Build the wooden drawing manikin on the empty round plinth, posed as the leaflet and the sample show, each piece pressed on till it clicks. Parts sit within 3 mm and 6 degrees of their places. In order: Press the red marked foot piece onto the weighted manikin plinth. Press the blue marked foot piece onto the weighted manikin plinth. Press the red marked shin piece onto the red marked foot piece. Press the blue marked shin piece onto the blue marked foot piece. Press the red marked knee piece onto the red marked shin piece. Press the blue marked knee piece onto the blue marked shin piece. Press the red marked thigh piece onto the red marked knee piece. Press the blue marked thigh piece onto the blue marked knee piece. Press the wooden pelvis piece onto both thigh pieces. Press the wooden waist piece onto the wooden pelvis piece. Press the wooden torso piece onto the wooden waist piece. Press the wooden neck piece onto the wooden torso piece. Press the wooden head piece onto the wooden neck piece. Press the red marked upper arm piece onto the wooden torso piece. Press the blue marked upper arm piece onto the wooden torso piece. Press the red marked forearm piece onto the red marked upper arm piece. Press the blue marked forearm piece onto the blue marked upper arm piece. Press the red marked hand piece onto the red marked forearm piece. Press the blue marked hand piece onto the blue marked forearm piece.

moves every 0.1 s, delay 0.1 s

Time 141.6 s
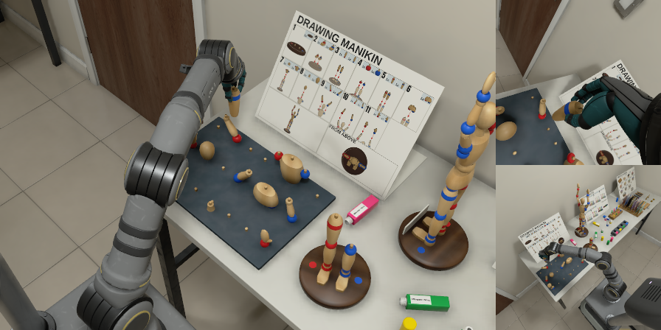C549 R490719493500600501538499593023t513520604i520555605m505556605e459671393

R534483448t501510498
R534484448
R534484447
R533483447
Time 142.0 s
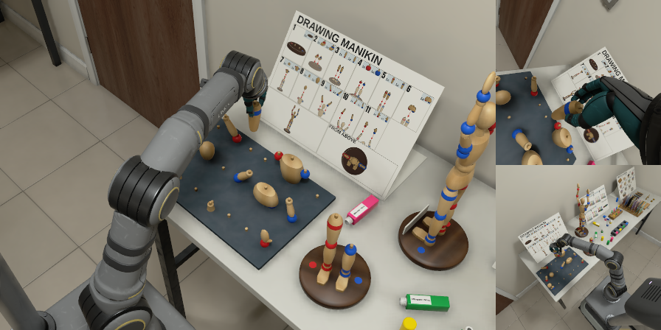C549 R503713474500600501538499593023t513520604i521555605m505556605e456666381

R533483447
R533483448
R533484448
R533483448
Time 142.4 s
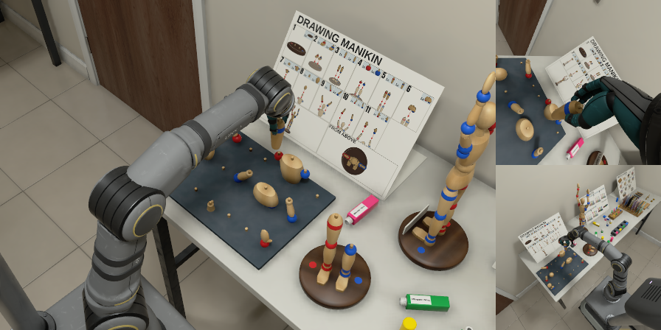C549 R514707455499600501538499593023t513520604i521555605m505556605e452664374

R534483448
R534483448
R534484448
R533484448t501509498
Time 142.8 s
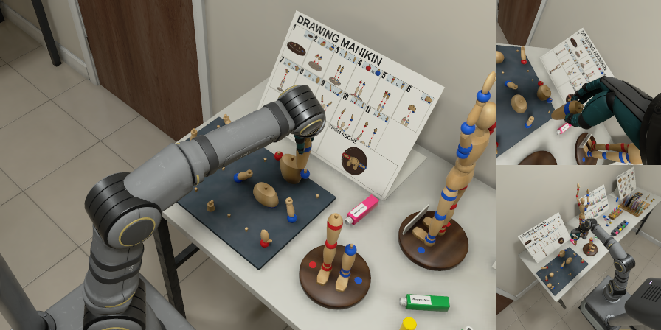C549 R528700434500600501538499593023t513520604i521555605m505556605e452664371

R533484448t501508499
R533487447t501507499i499496499m500497499
R534493448
R531508451
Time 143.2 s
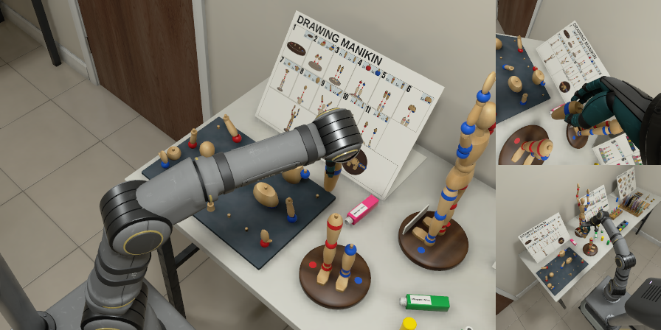C549 R540696414499600501538499593023t513520605i520555605m505556605e458665368

R528524457
R520540469t501509498i499495499m500496499
R512548482t501510498
R505544492t501509498
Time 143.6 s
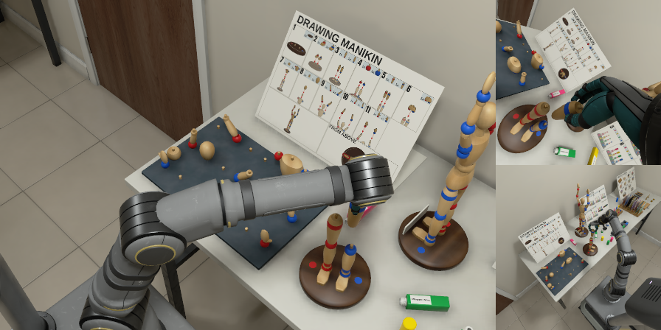C549 R546710404499600501538499593023t513520605i520555605m505556605e462667366

R501533497t501510498
R500518500i499494498
Rt501507499i499496499m500497499
hold
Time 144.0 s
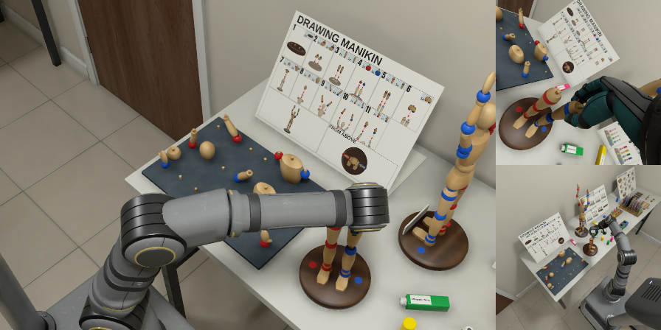C549 R546717403499600501538500593023t513520605i520555605m505556605e462667365

R500500500t501507498
hold
R500500500499500500500
R500501502498500499500
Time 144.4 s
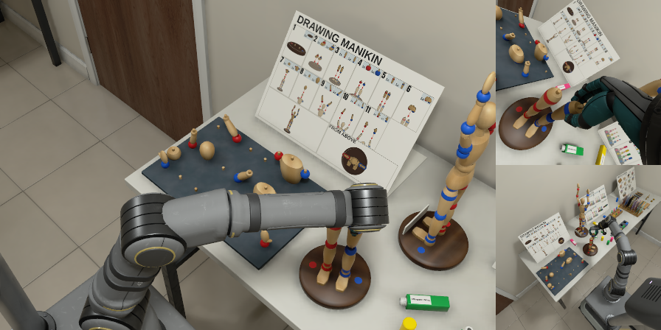C549 R546717403499600500538500593023t513520604i520555605m505556605e462667365

R499502503497500498500
R499504502497500498500
R500505501
R501505500
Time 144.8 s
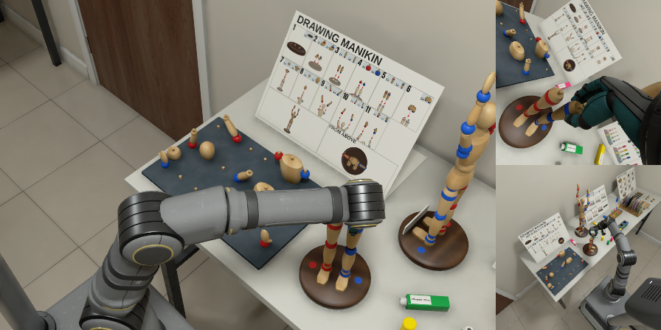C549 R546718404501600497538502592023t513520604i520555605m505556605e462666366

R501505500
R500504500
R500502500
hold
